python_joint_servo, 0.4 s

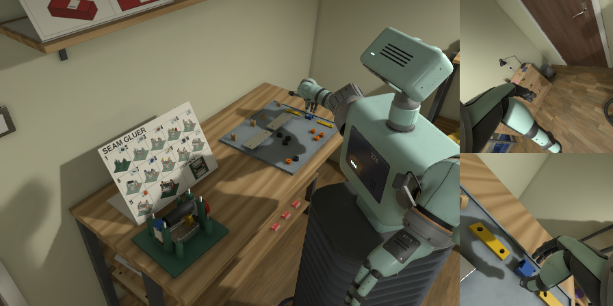R joints -36 36 63 74 45 -96 105, -131 -769 44, 1 0 -100, -78 -62 0, 38, tips 13 14 105, 18 64 105, 3 65 106. L joints 116 119 -70 127 137 -115 92, 316 390 476, 0 0 -100, -94 -34 0, 81, tips 13 10 103, 18 -89 104, 3 -90 105. Torso joints 308. Base. Camera 608 659 992, -18 -77 -61, -97 23 0
right.servo_j([-0.635, 0.629, 1.096, 1.294, 0.784, -1.671, 1.835])
right.gripper.move(0.038)
right.move_thumb(0.013, 0.014, 0.105)
right.move_index(0.018, 0.064, 0.105)
right.move_middle(0.003, 0.065, 0.106)
left.servo_j([2.027, 2.078, -1.230, 2.225, 2.384, -2.012, 1.599])
left.gripper.move(0.081)
left.move_thumb(0.013, 0.010, 0.103)
left.move_index(0.018, -0.089, 0.104)
left.move_middle(0.003, -0.090, 0.105)
torso.move(0.308)
base.move(0.000, 0.000, 0.000)

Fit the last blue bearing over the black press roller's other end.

right.servo_j([-0.619, 0.625, 1.070, 1.254, 0.749, -1.614, 1.825])
right.move_index(0.018, 0.065, 0.105)
